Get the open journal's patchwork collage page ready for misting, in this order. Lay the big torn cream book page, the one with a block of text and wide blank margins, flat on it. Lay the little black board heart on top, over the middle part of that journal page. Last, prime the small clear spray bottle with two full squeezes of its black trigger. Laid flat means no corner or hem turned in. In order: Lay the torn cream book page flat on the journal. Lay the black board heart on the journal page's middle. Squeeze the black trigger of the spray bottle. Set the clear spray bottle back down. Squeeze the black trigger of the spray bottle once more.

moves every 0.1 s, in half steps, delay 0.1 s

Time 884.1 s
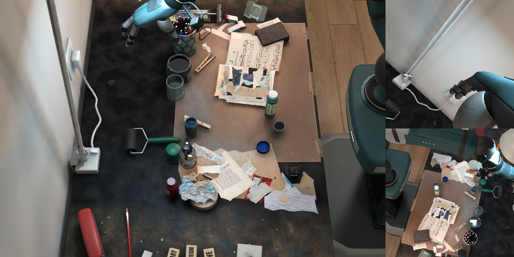C559 R469762464500600501400500502096t515488623i521606624m504606625e587714464

hold
Rm500498500
Ri498500500m500481499
Ri496500500m500456485
Ri495500500m501446462
Rm502460457
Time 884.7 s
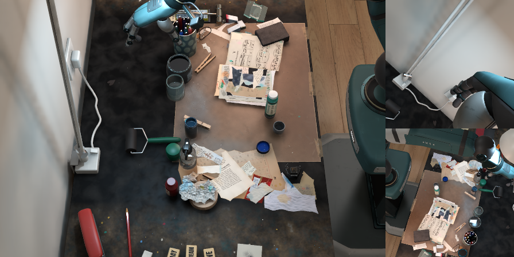C559 R469762464500600501400500502091t515488623i519605624m504583622e587714464

Ri498500500m502483470
hold
Rm500499494
Rt500501500i500499500m500500495
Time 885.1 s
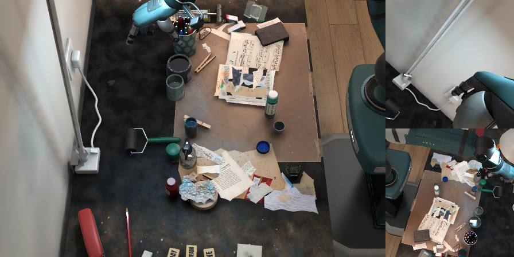C559 R469762464500600501400500502072t515488623i516605624m506543579e587714464

R512508492504494499500t500512501i500489501
R530520482511482498500t500513501i500487501
R544530475515474497500t500514501i500485501
R551534470515470495500t500513500i500486500
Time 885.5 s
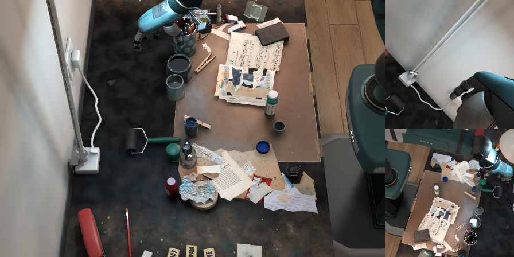C559 R474765462501600506400501493054t515499624i516593625m506544574e589713463

R552536468516470493500t500513500i500487500
R552536466516468493500t500513500i500488500
R549534463515468495500t500511500i500488500
R543532460515468497500t500510500i500490500
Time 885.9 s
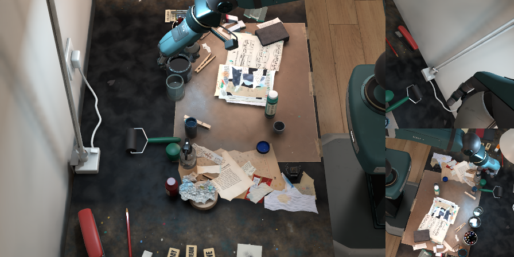C559 R485773456501598519405507470030t515515625i516576625m506544574e598710462

R537530459515466497500t500509500i500495500
R534530456515466497500t500502499i500495499
R532528454513466497500t501515496i502482495m500500498
R530526453513468497500t500505499i500495499m500500499
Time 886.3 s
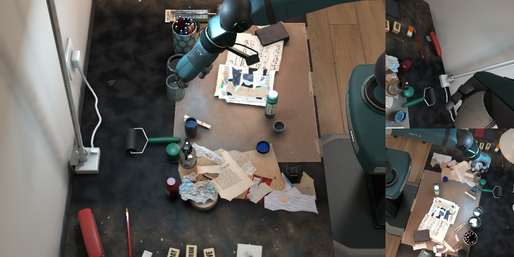C559 R493779447497595530415513448016t515524624i516567625m506543574e603709461

R526526452513468499500t501514497i501489497m500500498
R523526450513466499500t499494502i498510503m500500502
R523526448513466499500m500500502
R523526448513466499500
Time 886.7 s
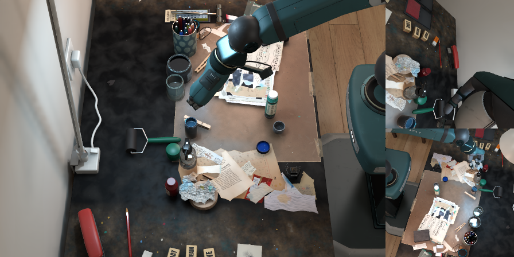C559 R498784439490592537429519432002t516534622i516559623m506543573e605709460

R523524450512466501500
R523524450512466501500
R525526450512466501500
R525524450512466501500
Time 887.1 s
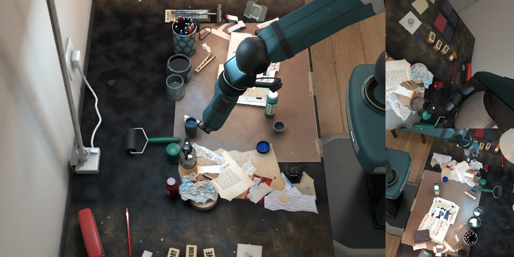C559 R502790427478588542451528417015t515525624i515568626m506544575e605709458

R525524450510466500500
R523526450510466502500
R523526450510466502500
R525524450512466502500
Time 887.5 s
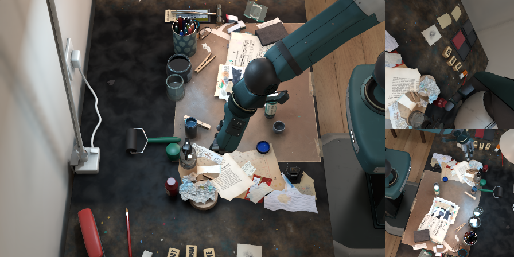C559 R507796417466584543474535410016t515525624i515568626m506544575e604709456

R524524452512466502500
R524524452510466502500
R524526452510466502500
R527526450510466502500
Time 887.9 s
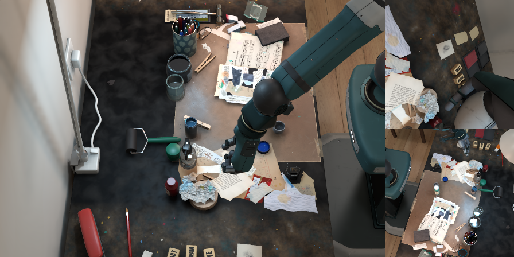C559 R511801407453579539497543410016t515525624i515568626m506544575e603709454

R526530452510466502500
R524536452510466502500
R522550456509468504500
R518566463507474504500
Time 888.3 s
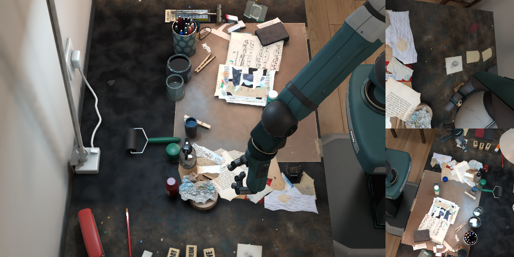C559 R515807398444576533516549414016t515525624i515568626m506544575e601710450

R513578476504484501500
R508582489502492500500
R505572495
R503554496
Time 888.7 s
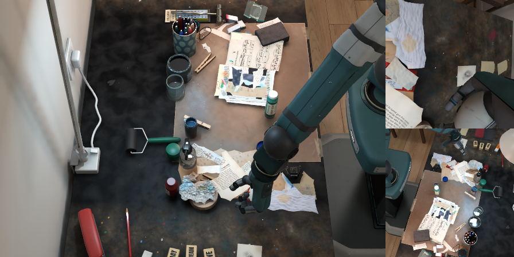C559 R517823393439574528527553420016t515525624i515568626m506544575e594714443

R502532498
R502512500
hold
hold
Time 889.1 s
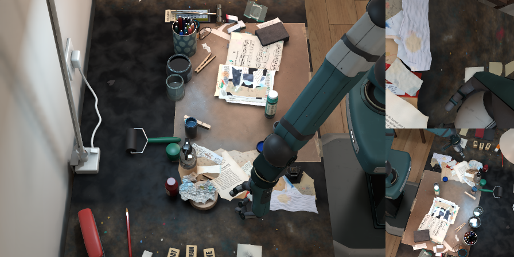C559 R518831393438574528527553420016t515525624i515568626m506544575e590716440

R498514510500502500500
R493528521500506500500
R490530527500506500500
R490526529500506500500
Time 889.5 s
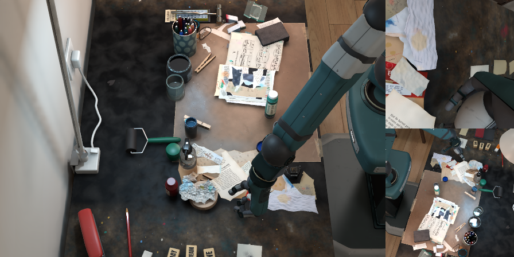C559 R517835395439574529525553419016t515525624i515568626m506544575e589716439

R490514527500506500500
R488504526500506500500
R488500526500506500500
R491500523500506500500
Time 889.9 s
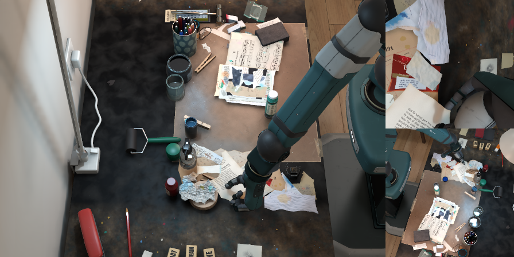C559 R515838401441574532521553418016t515525624i515568626m506544575e586717440

R493500515
hold
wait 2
R500498500t500506500i500494500
R500496498
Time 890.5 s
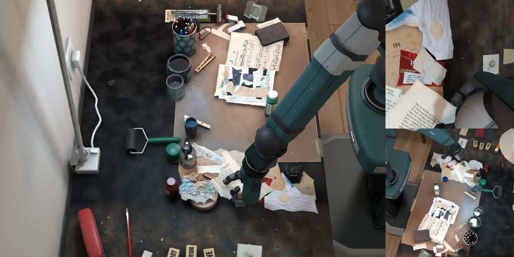C559 R514838404441574533519553417016t515525624i515568626m506544575e586717441

R501494496t500506500i500493500
R501494496t501504500i501493500
R500494498t500504500i501493500
R500494498t500504500i501493500
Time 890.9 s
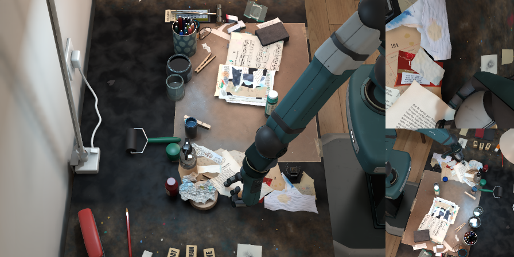C559 R514837403441574533520553417005t515532624i515560626m506544575e586717441

R500494498t500504500i501493499
R501496496t500505500i501493499
R501496496500498500500t500505500i501494499
R501494496t500505500
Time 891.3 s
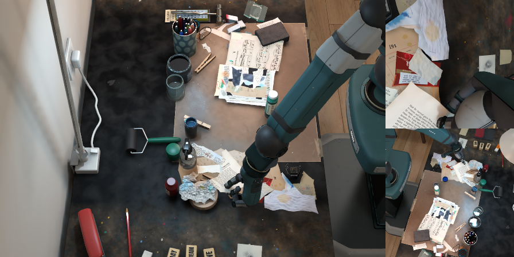C559 R514835403441574533520553417000t515537625i517552625m506544575e587716441

R503492495t500507500i501495499
R506492491500498500500t500506498
R511490486500496500500t501512496i501490497m500500498
R516486483500494500500t501516494i502485494m500500497
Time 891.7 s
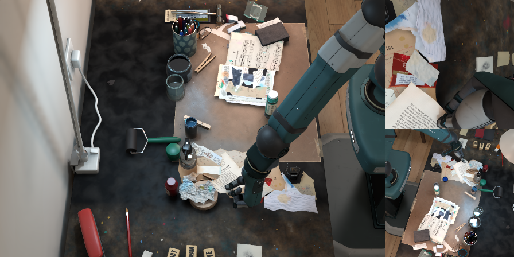C559 R514834401441574533521553418000t515537626i517552626m506544575e588716442

R518482483500494500500t502517494i503484494m500500497
R515478485500494500500t502520494i503484494m500500497
R509460488m500500497
R504440493m500500497
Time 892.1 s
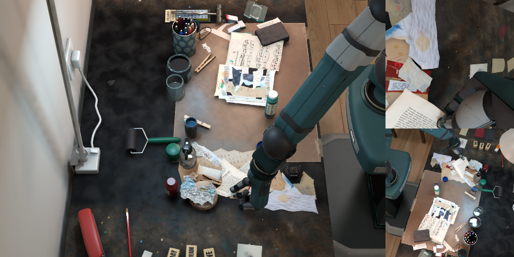C559 R518830398439574530524553419000t514537626i517549625m506544571e592715442

R502426498m500500497
R502418500m500500497
R500416500m500500497
R498420502m500500497
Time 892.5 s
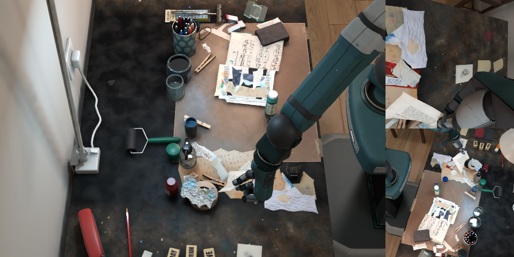C559 R519815397439574529525553419000t514537626i517550625m506544567e599711448

R498436502m500500497
R498456502m500501498
R498478502
Rm500501499
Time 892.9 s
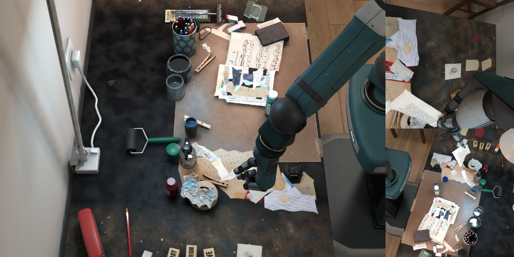C559 R519801396439574529525553419000t514537626i517550625m506544563e605709452

hold
R500500502
hold
hold
hold
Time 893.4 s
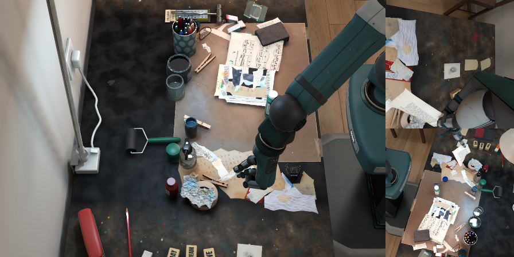C559 R518800397439574529525553419000t514537626i517550625m506545563e605709452

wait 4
R501488523500504500500
R504474548500510500500
R507462571498516500500
R507458585498520500500
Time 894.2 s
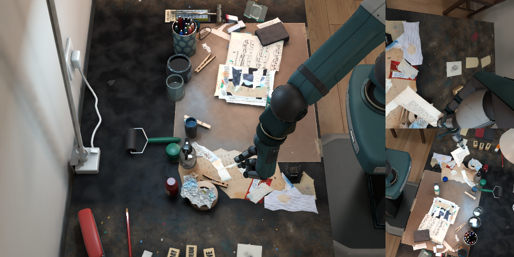C559 R519796404441574532521552417000t514537626i517550625m506545563e608708455

R506462595500524498500
R505470601500526498500
R505482603500528498500
R506492608500530498500
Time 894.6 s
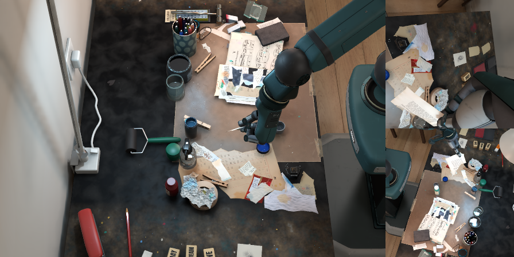C559 R522789424448575541506551414000t514537626i517550625m506545563e619707462

R506498609500530498500
R505502611500532500500
R503504611498534500500
R503506611498534498500
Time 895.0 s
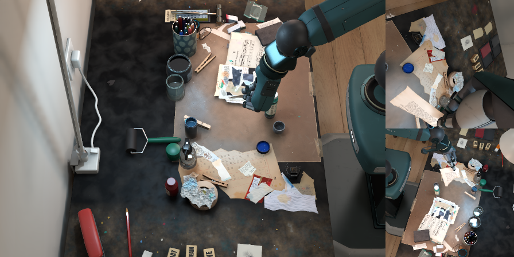C559 R524789443458576550489551414000t514537626i517550625m506545563e627708465

R506514609500534498500
R506524608500534500500
R505538601500532500500
R505550591500528500500
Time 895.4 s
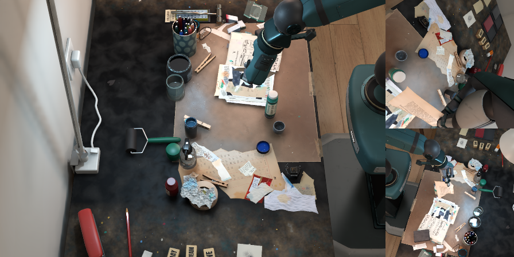C559 R526792465472577558468550419000t514537626i517550625m506545563e630708463

R503558582500526500500
R505562573500524500500
R505562556500518500500
R504556538500510500500
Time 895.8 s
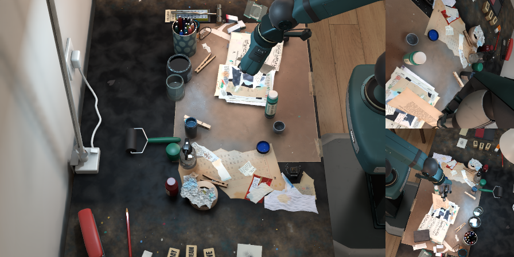C559 R527804482484577562453549426000t514537626i517550625m506545563e624707462

R504552521
R500550508
R496544497
R490536488500496500500
